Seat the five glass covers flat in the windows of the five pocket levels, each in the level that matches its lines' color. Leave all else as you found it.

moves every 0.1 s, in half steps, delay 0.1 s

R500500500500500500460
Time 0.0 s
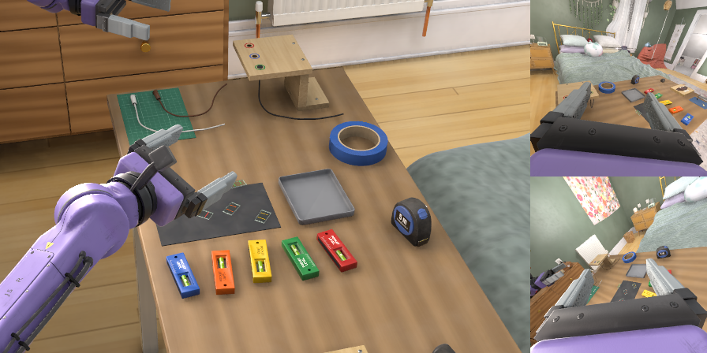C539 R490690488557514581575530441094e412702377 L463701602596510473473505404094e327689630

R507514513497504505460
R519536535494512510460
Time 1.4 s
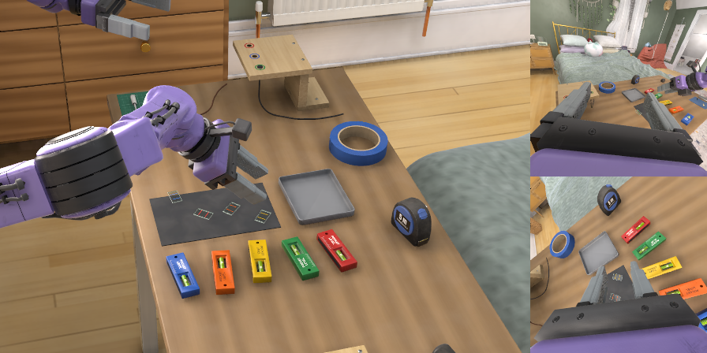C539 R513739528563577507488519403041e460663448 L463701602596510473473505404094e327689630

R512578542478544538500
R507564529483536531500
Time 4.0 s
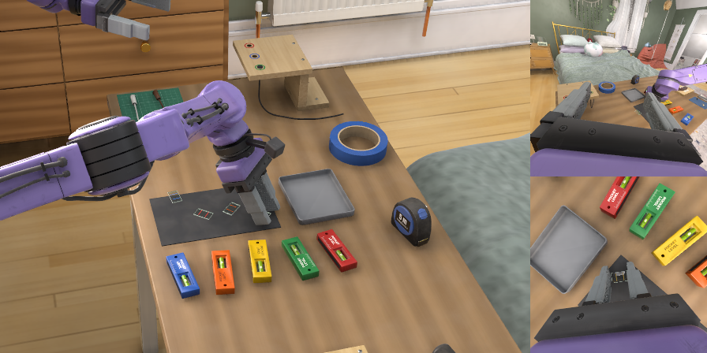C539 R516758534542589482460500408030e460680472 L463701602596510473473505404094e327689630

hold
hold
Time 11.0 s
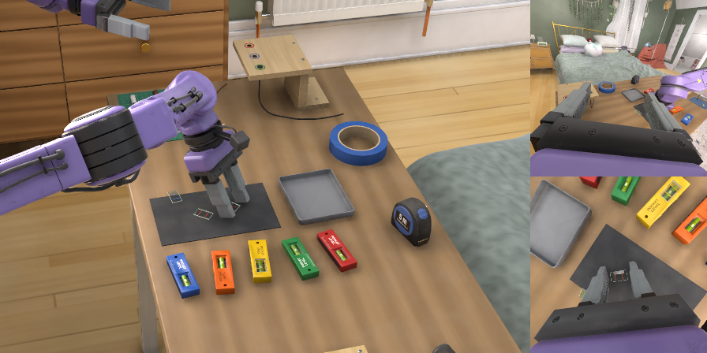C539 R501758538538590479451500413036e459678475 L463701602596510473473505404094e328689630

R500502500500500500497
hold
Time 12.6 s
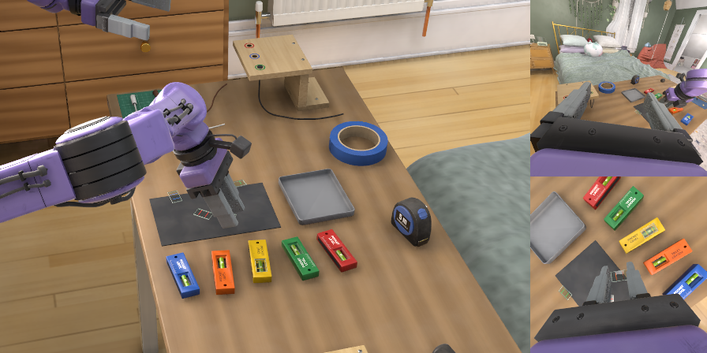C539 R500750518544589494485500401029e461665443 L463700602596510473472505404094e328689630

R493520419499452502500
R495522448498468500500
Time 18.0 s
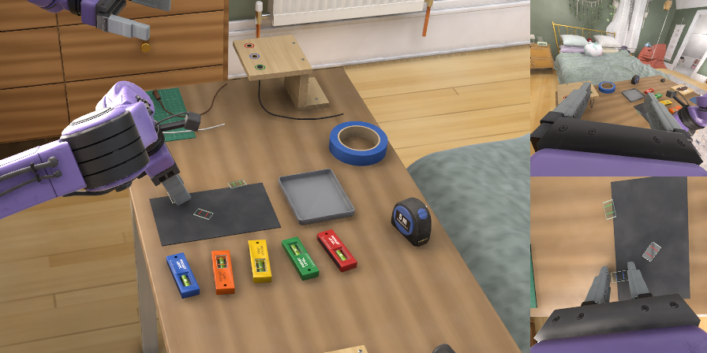C539 R476759548538591515538500407030e461671464 L463701602596510473473505404094e328689630

R500500498500500500497
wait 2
R500500500
hold
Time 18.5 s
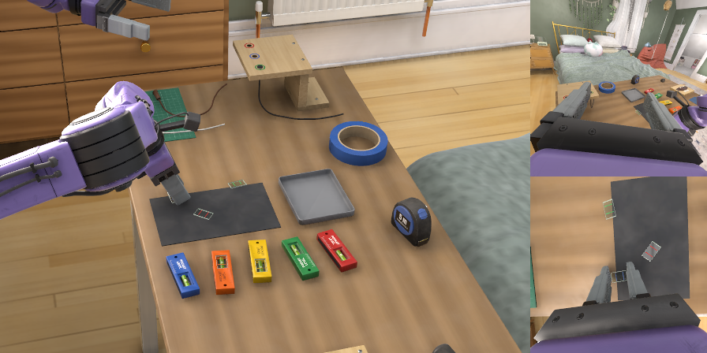C539 R476759548538591515538500407029e461671464 L463701602596510473473505404094e327689630

hold
R505480478
R508460451
R517450411
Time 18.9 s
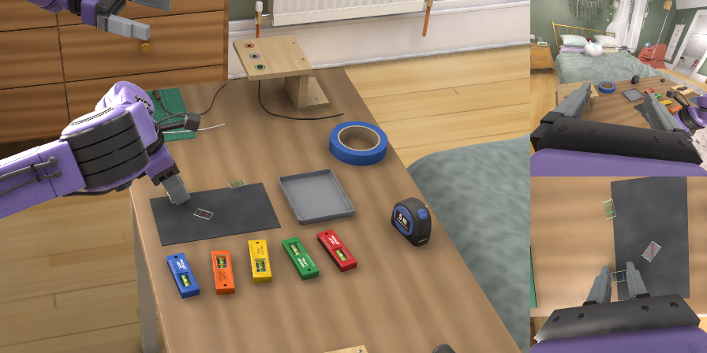C539 R476757546538591515538500407029e461669461 L463701602596510473473505404094e327689630

R522460381
R526474362
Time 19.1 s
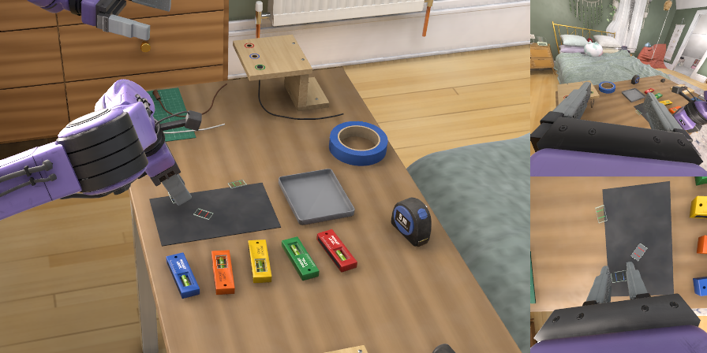C539 R477753538538591515538500407029e461665451 L463701602596510473473505404094e328689630

R526486356e484478360
R525496360500502500500e475486364
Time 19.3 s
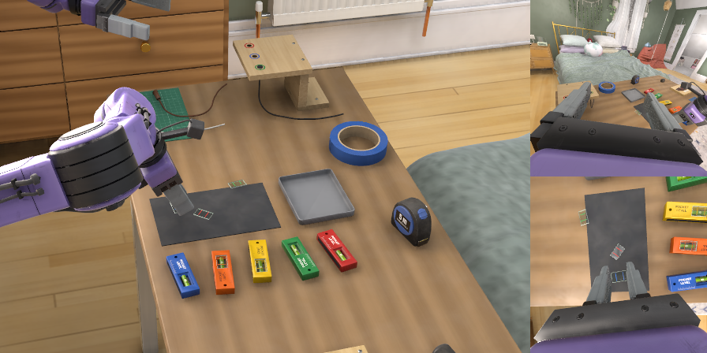C539 R479751526538591516538500408029e460664439 L463701602596510473473505404094e328689630

R523502369
R520508382
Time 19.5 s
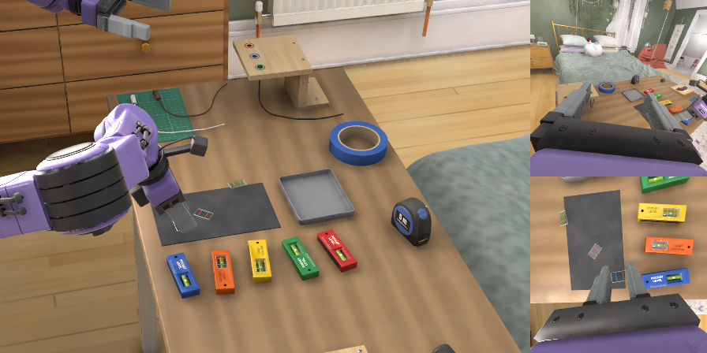C539 R481750514538591516538500407029e457663428 L463701602596510473472505404094e328689630

R518512399
R515518418
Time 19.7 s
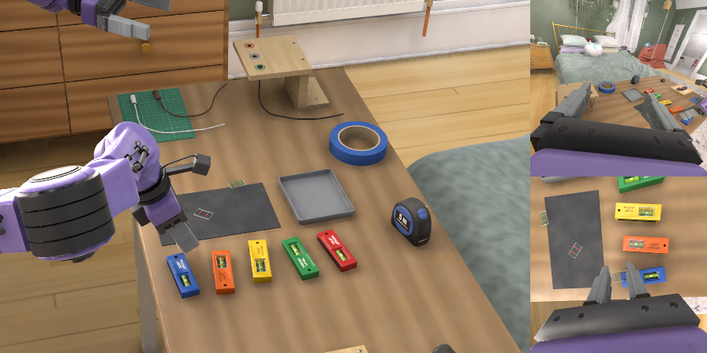C539 R483751504538591516537501407029e454664419 L463700602596510473473505404094e327689630

R511520437
R507518461
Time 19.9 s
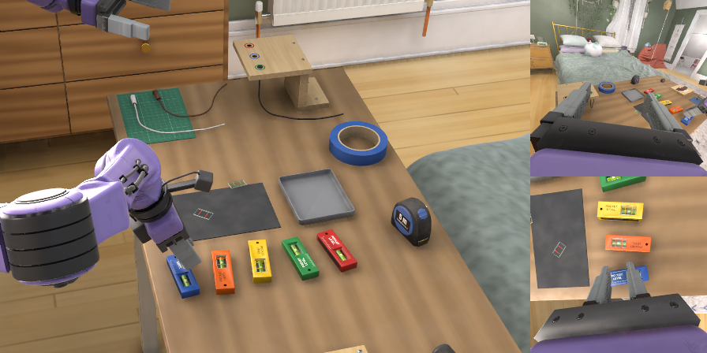C539 R484752498538591516537501407029e452665413 L463700602596510473473505404094e327689630

R505514478
R502508491
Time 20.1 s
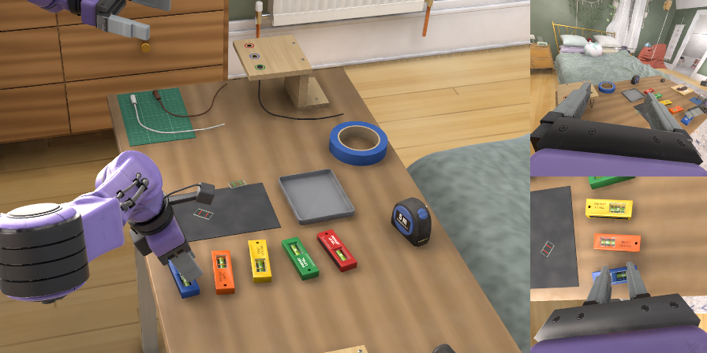C539 R484754494538591516537500407029e451666412 L463701602596510473473505404094e327689630

hold
R500502500
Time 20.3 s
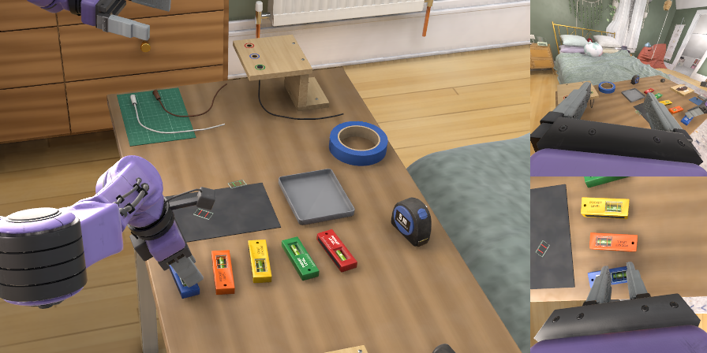C539 R485755494538591515537500407029e451666411 L463701602596510473473505404094e327689630

hold
hold
R500500500
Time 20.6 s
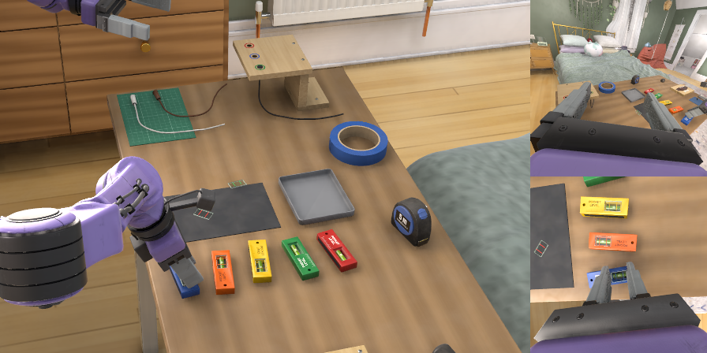C539 R485755494538591515537500407029e452666412 L463701602596510473473505404094e327689630

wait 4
R500502500
hold
R500504500
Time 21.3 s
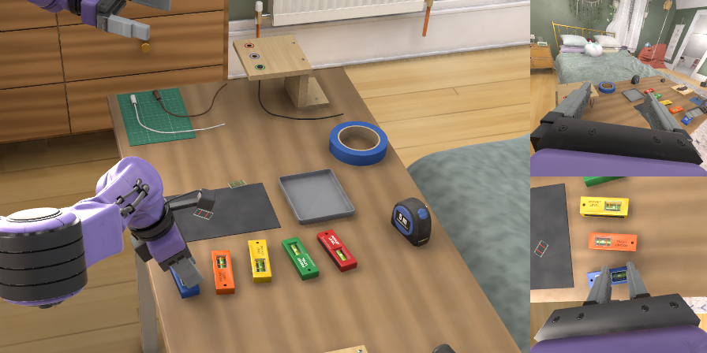C539 R485755494538591515537500407029e452666412 L463701602596510473473505404094e327689630

hold
hold
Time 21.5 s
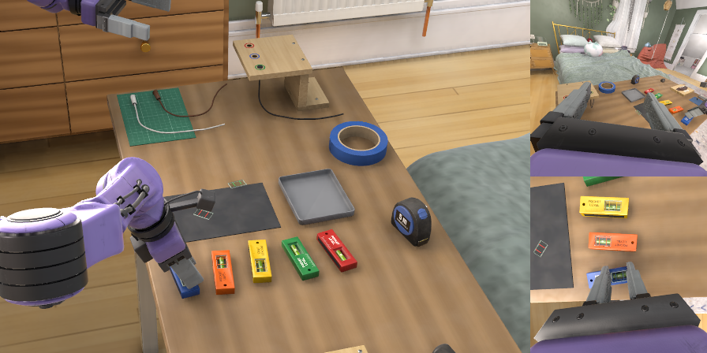C539 R485755494538591515537500407029e452667412 L463701602596510473473505404094e327689630

hold
R500500500500500500505
hold
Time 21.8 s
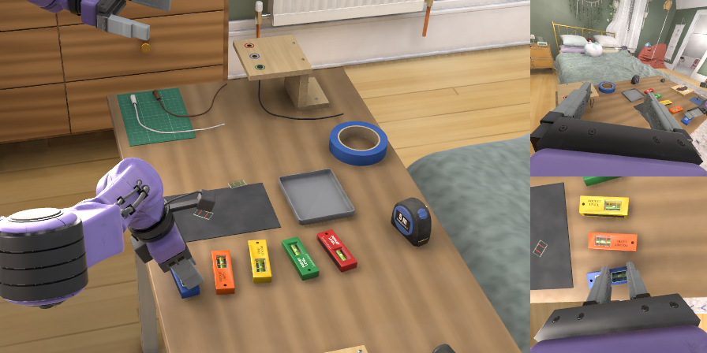C539 R485755494538591515537500407029e452667412 L463701602596510473473505404094e327689630

hold
hold
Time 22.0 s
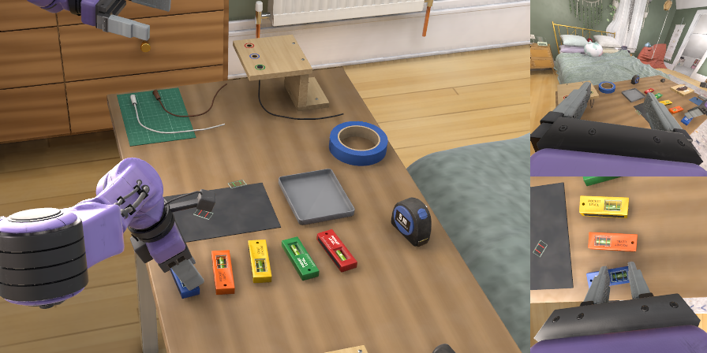C539 R485755494538591515537500407034e452667412 L463701602596510473473505404094e327689630

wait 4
R502482526500490500508
R504468557501476498500
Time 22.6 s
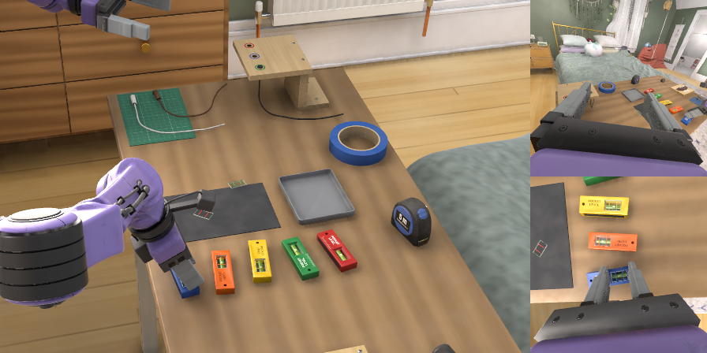C539 R485755494538591515537500407035e452666412 L463701602596510473473505404094e327689630

R505462598503460495500
R505472622503448495500
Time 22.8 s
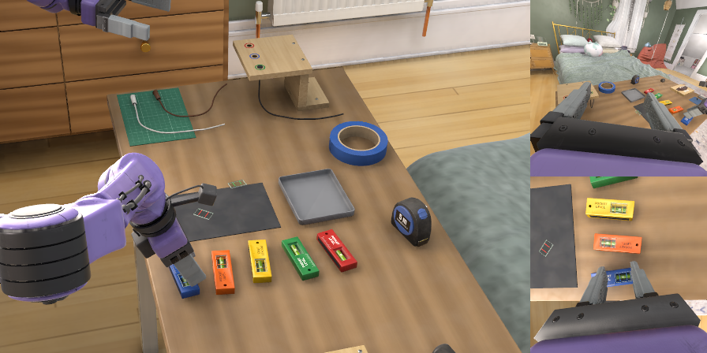C539 R485752499537591518544500410042e453665416 L463701602596510473473505404094e327689630

R507484636505438495500
R507494636505432495500
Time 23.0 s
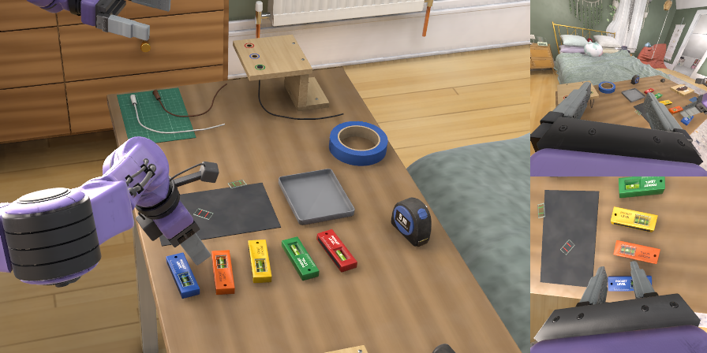C539 R486750510535590525558500418042e456664423 L463701602596510473473505404094e327689630

R506504626507434496500
R505512612507438496500
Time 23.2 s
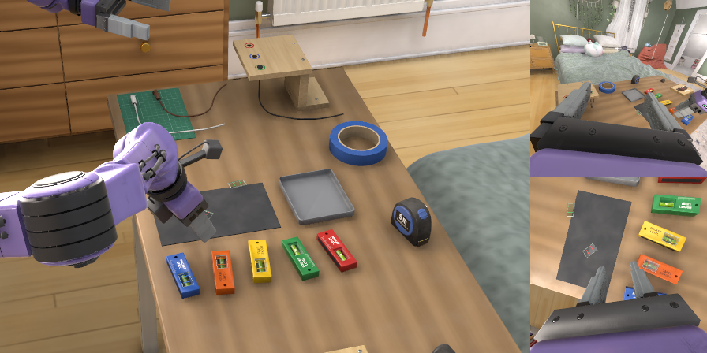C539 R487750521531590532573499432042e459666430 L463701602596510473473505404094e327689630

R502518590507446496500
R502522567507456496500
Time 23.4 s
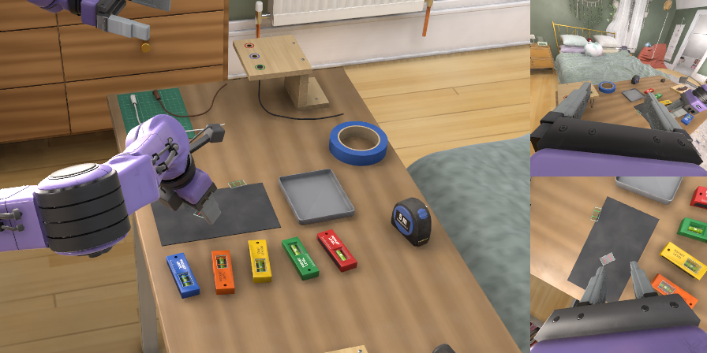C539 R487751531525589538584500445042e461669435 L463701602596510473473505404094e327689630

R502522541506472499500
R501518520504484499500
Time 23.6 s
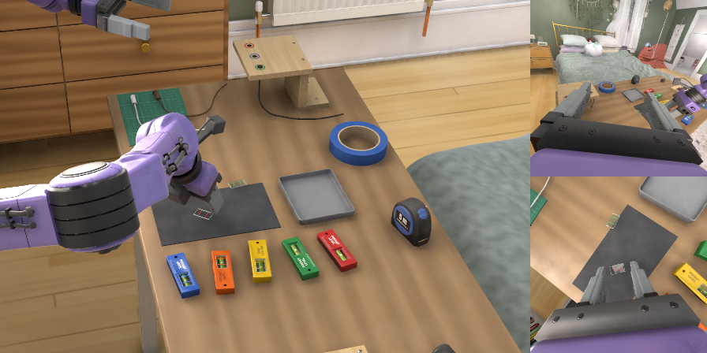C539 R487753537521588543590500457042e463672437 L463701602596510473473505404094e327689630

R499512506
hold
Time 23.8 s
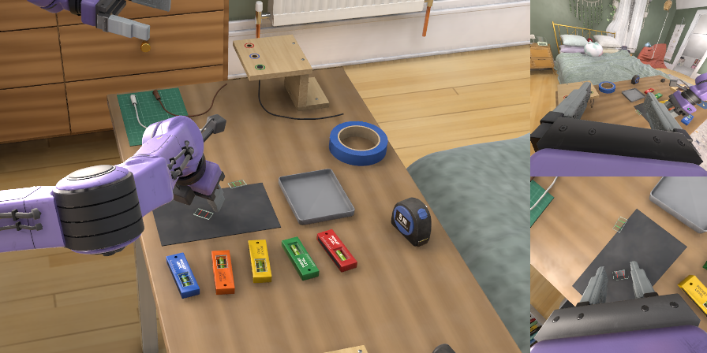C539 R488754538519587544592500460042e463673438 L463701602596510473473505404094e327689630

hold
hold
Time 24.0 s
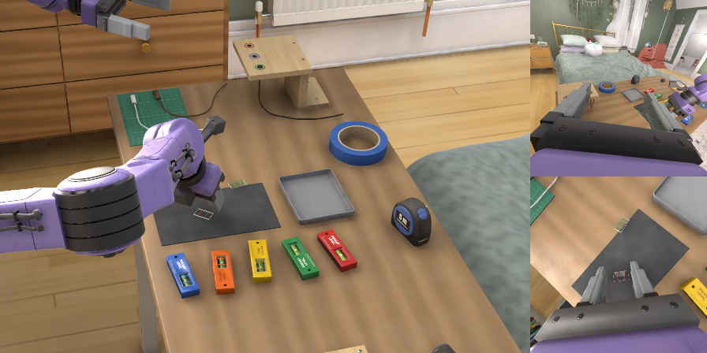C539 R487755538519587545592500461042e463673438 L463701602596510473473505404094e327689630

R502510500500500500497
R502520501500502500496
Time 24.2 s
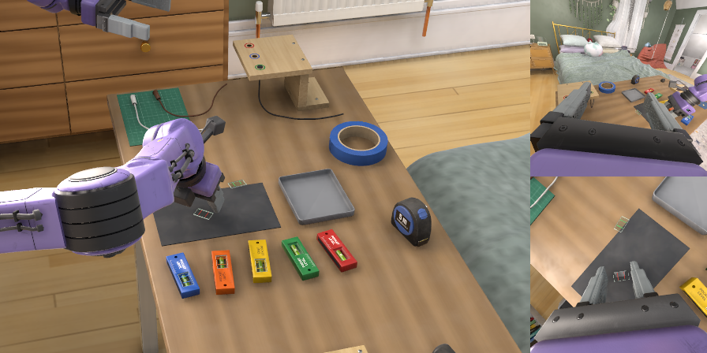C539 R488755538519587545592500461041e463673438 L463701602596510473473505404094e327689630

R502522501
R500518500
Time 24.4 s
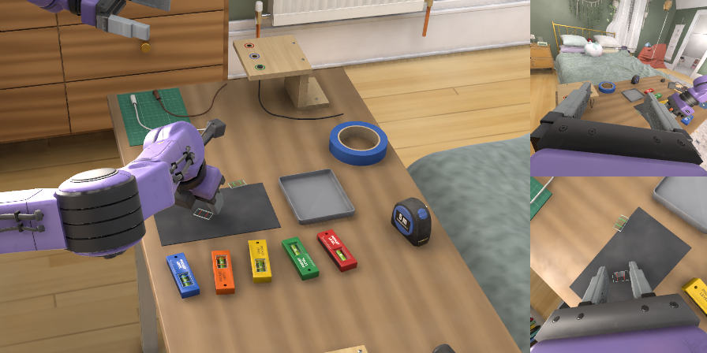C539 R488757538520587544592500460038e463674439 L463701602596510473473505404094e327689630

hold
hold
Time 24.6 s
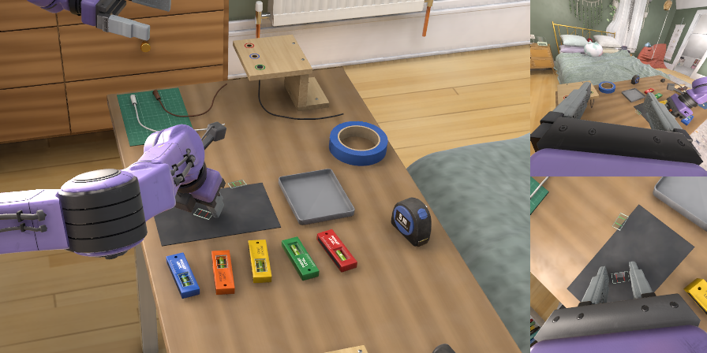C539 R488758538520587544592500460038e464675439 L463701602596510473473505404094e327689630

R500500500
R500500500500500500497
